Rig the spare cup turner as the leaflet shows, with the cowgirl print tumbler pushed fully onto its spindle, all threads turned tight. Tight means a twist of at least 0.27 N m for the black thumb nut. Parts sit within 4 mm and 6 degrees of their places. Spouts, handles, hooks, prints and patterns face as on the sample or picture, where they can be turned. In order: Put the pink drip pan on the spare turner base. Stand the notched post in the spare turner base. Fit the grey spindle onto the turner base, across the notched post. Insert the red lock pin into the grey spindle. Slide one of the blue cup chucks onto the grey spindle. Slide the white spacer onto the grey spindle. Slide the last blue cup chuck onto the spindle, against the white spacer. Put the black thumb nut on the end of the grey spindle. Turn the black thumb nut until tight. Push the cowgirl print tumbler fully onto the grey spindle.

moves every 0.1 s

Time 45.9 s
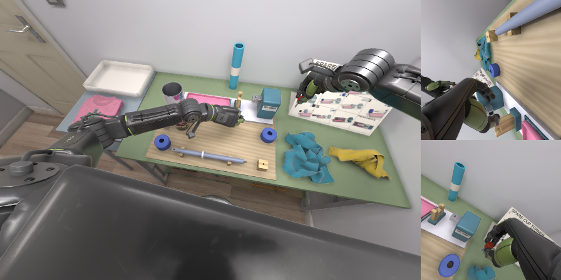C562 R577602344496600502527500596008t515536623i524558624m505559624r490543556l478541551e623551260 L522632352540555574415492552033t515478624i523429625m506429625r490460566l478461560e413596305 E514562

L486500473503514513500
L487499475502513514500e492484507
L487499477501513514500
L488499478500512514500
L488499479500512514500
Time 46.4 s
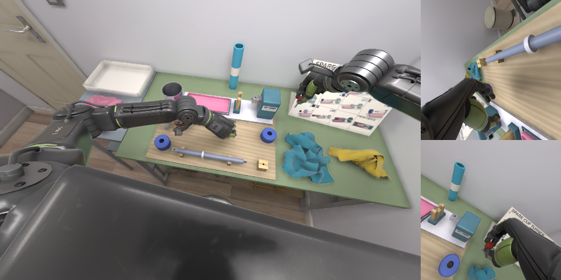C562 R577602344496600502527500596008t515536623i524558624m505559624r490543556l478541551e623551260 L515633338542564565437469571033t515478624i523429625m506429625r490460566l478461560e408588309 E514562

L490499479500512515500
Ri498491497m501492497 L490499480500511515500
L490499481499511515500
L490499481499511515500
L491499482499511515500
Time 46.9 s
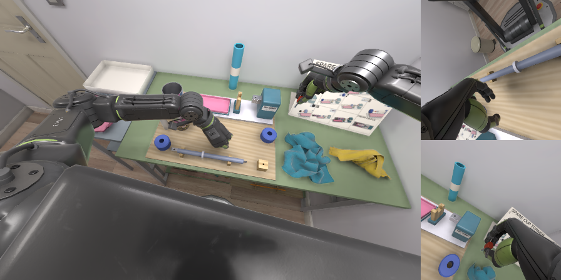C562 R577602344496600502527500596008t515536623i524558625m506560624r490543556l478541551e623551260 L509634327535575556464455582033t515478624i523429625m506429625r490460566l478461560e412582315 E514562

Rt500514495i498492497m500492497 L491499482498511515500
Rt500513496m500493497 L491500482498511515500
Ri498493498 L491501482498511515500
L491502483498511515500
L491502484498511515500
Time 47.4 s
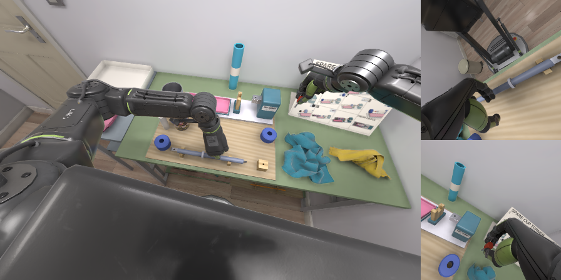C562 R577602344496600502527500596008t515536624i523558625m507560625r490543556l478541551e622551260 L504635317524585547496452588033t515478624i523429625m506429625r490460566l478461560e420579320 E514562

Rt500511496i498494497m499494497 L492503484498511515500
Rt500510497i498495498 L492506484498510514500
Ri499495498m500495498 L493509487498507510500
Rt500512496m500494498 L494511491498504506500
Rt501513495i499494498 L496507494499502503500
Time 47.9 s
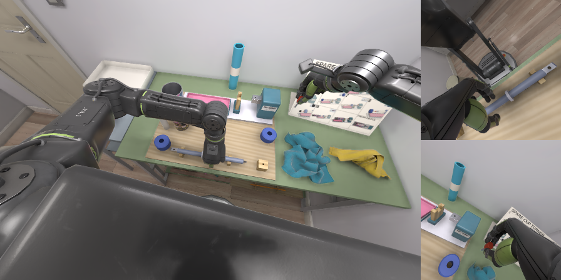C562 R576602344495600502527500596009t515536624i523559625m506560625r490543556l478541551e622551260 L500640311513590542516457589033t515478624i523429625m506429625r490460566l478461560e428579322 E514562

hold
hold
hold
Ri499493498m500493497 L499505500
Rt500513496 L499512500
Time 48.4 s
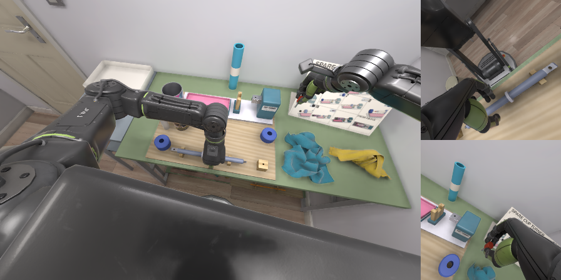C562 R576602344495600502527500596008t515536623i523559625m506560625r490543556l478541551e622551260 L500642311513590542517457589033t515478624i523429625m506429625r490460566l478461560e429580322 E514562

L499518500
Ri498493497 L500520500
L500518501
Rt501512496i498494498 L500514501
Rt501511496 L499507500
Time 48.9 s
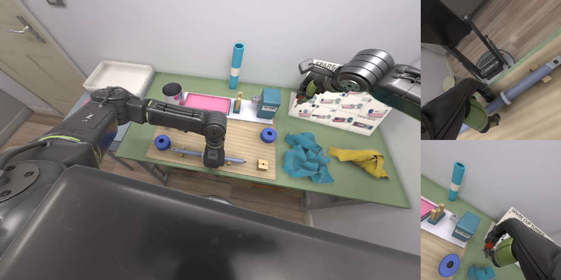C562 R577602344495600502527500596008t515536624i523559625m506560625r490543556l478541551e622551260 L500651311513590542517457589033t515478624i523429625m506429625r490460566l478461560e430584320 E514562

L499501499
Rm500494497
Ri499494498
Lt500496500i500505500m500505500
hold
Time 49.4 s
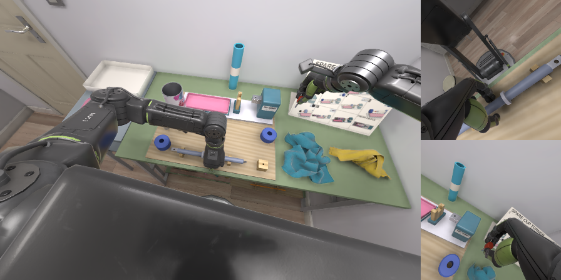C562 R576602344495600502527500596008t515536624i523559625m506560624r490543556l478541551e622551260 L500651311513590542517457589032t515477624i523430625m506430625r490460566l478461560e430584320 E514562

Li500505500m500505500
Rt501513496 Lt500497500i500505500m500505500
Lt500497500i500505500m500505500
Li500505500m500505500
Lt500497500i500505500m500505500
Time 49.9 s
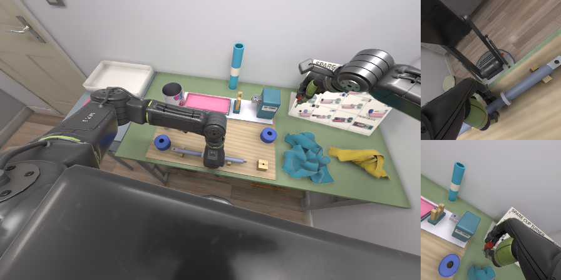C562 R576602344495600502527500596008t515536624i523559625m506560624r490543556l478541551e622551260 L500651311513590542517457589018t515472624i523438626m506438626r490460566l478461560e430584320 E514562

Lt500497501i500505500m500501500
Lt500499501i500500499
Rt500511496 Lt501493498i499504498m500505498r500500499l500499499
Lt501485495i499508497m499509496r500500497l501500497
Lt502479492i498512496m499512495
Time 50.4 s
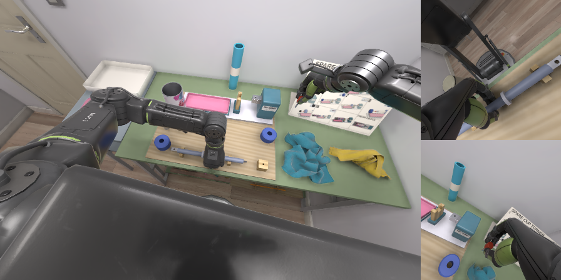C562 R577602344495600502527500596008t515536624i523559625m506560624r490543556l478541551e622551260 L500651311513590542517457589015t515469624i524440625m506439625r490460564l479461558e430584320 E514562

L499498499r500500497l501499497
L499490499t502480493i498512496m499512495r500500497l501499497
L499482500500499500500
Rt501512496 L499483501501492500500r500500497l500500498
L499489503501485500500r500500497l500500498
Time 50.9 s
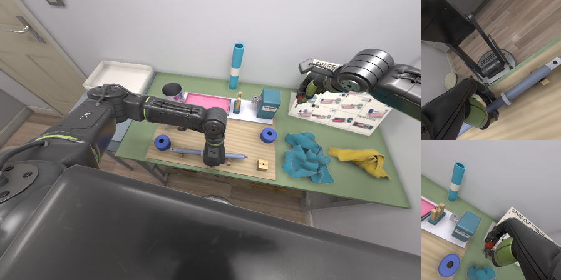C562 R576602344495600502527500596008t515536624i523559625m506560624r490543556l478541551e622551260 L500646312509590543510456589014t515469624i524440625m506441625r490460560l479460554e429582321 E514562

L500493506501482500500
L500495509501481500500m500510496r500499497l500499498
L500496511501481500500
L499497511501481500500
L499497513501481499500
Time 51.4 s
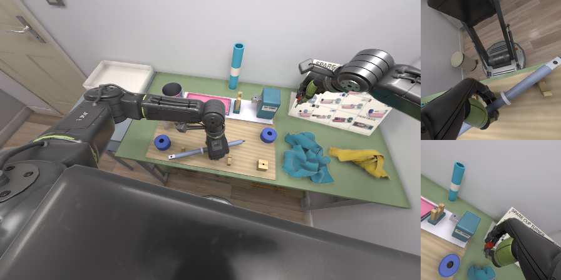C562 R576602344495600502527500596008t515536624i523559625m506560624r490543556l478541551e622551260 L499644318494589545478455586014t516469624i524440625m506440625r490459557l479459552e427582320 E514562

L499496514502481499500t501479493r499499499l500499499
L499496515502481499500
L500496515501481499500
L500496516501481499500r500498499
L500496516501481500500
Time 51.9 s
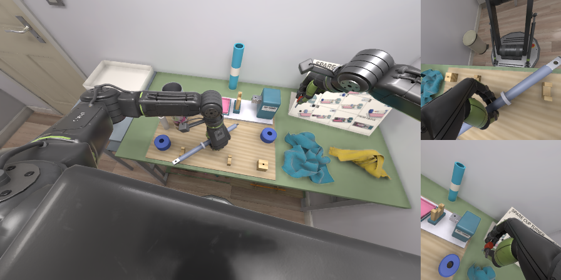C562 R577602344495600502527500596008t515536624i523559625m506560624r490543556l478541551e622551260 L499642326479588542448454572014t515469624i524440625m506440625r490457556l478458551e425583320 E514562

L499496516501481499500
L500495516501481499500
L499495517501481499500
L500495517501481499500e501497502
L499495517501481499500e501497502
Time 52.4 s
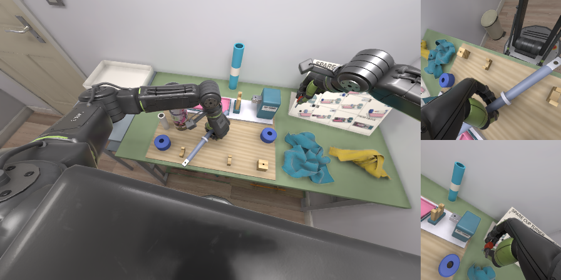C562 R576602344496600502527500596008t515536624i523559625m506560624r490543556l478541551e623551260 L499641335468588534427454551014t515469624i524440625m506440625r490457556l478458551e425582320 E514562

L500494518501481499500e501497502
L500494518501481499500
L500495518501481499500
L500494518501481499500
L500494518500481498500
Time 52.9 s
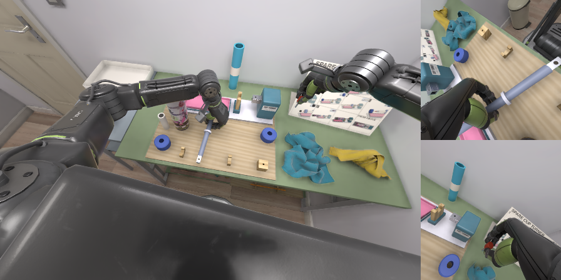C562 R576602344496600502527500596008t515536624i523559625m506560624r490543556l478541551e622551259 L498638345459589521412455518014t515469624i524440625m506440625r490457556l478458551e426581321 E514562

L499494518500481498500
L499494518500481499500
L500493518501481499500
L500492518501481499500
L500492518500481499500
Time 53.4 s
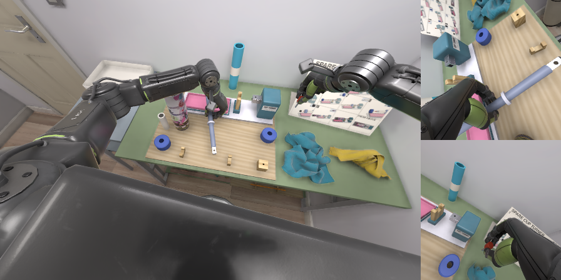C562 R576602344496600502527500596008t515536624i523559625m506560624r490543556l478541551e622551259 L498635355457590505411458485014t515469624i524440625m506440625r490457556l478458551e428580322 E514562

L500493518500481499500
L500492518500481498500
L499492518500481498500
L499492518500481499500
L500492518500481499500
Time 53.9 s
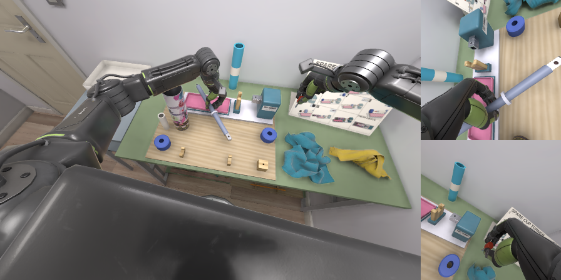C562 R576602344496600502527500596008t515536624i523559625m506560624r490543556l478541551e623551259 L499632365460591489421460455014t515469624i524440625m506440625r490457556l478458551e432579323 E514562

L500492517500481499500
L499492517500481499500
L499491517499481499500e511492505
L499491517499481499500
L500492516500481499500
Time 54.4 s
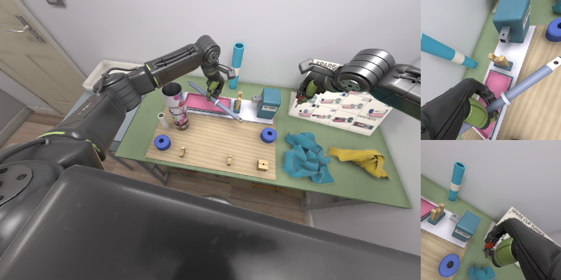C562 R576602344496600502527500596008t515536624i523559625m506560624r490543556l478541551e622551259 L499628373467591476439460432014t515469624i524440625m506440625r490457556l478458551e437576325 E514562

L500492515500481499500
L499492515499481500500
L500492515499481500500
L500493514500481499500
L499494512500481499500
